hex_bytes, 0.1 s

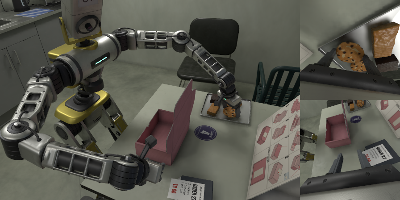R -21 591 486, 32 67 68, 91 0 -42, 45. L 370 740 926, 28 95 14, -45 0 89, 83. Base. Camera 1521, -3 58 82, 100 6 0

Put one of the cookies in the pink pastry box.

80080080080080080097F7AA80E6ED800800800453800800800
